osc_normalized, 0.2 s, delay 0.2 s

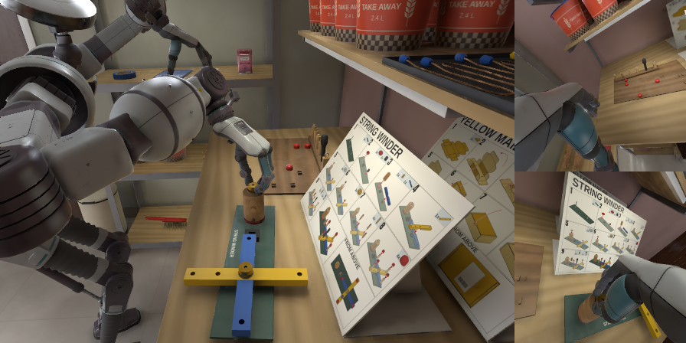R 528 -508 1017, 2 0 -100, 47 -88 1, 13, tips 23 42 153, 34 70 154, 9 80 155. L 509 15 1203, 0 0 -100, -100 0 0, 119, tips 21 14 152, 30 -130 154, 6 -130 154. Camera 270 -1134 1406, 35 81 -47, 91 -41 -2

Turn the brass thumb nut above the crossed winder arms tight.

[0.002, 0.000, 0.001, -0.002, -0.001, -0.148, 1.00, 0.000, 0.000, 0.000, 0.000, 0.000, 0.000, 0.000, 0.000, 0.000, 0.000, 0.000, 0.000, 0.000, 0.000, 0.000, -1.00, 0.000, 0.000, 0.000, 0.000, 0.000, 0.000, 0.000, 0.000, 0.000]
